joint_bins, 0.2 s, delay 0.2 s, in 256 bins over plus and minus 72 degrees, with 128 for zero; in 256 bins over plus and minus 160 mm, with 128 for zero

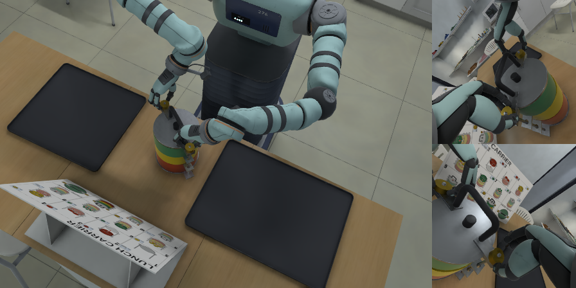R joints 124 56 -93 115 -140 109 -100, 537 -116 184, 0 0 -100, 86 -50 0, 20, tips 8 24 104, 21 58 105, 5 55 104. L joints 97 36 -52 64 125 -89 -9, 633 16 185, 0 0 -100, -15 99 0, 19, tips 19 -26 104, 20 -55 105, 5 -59 105. Torso joints 136. Base. Camera 1118 222 1125, -48 -13 -87, -40 91 8

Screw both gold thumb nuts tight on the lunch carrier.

122 138 133 132 134 103 106 64 130 127 129 127 124 128 128 126 129 132 134 118 143 106 137 172 65 125 128 129 128 130 128 128 129 128 128 128 128 128
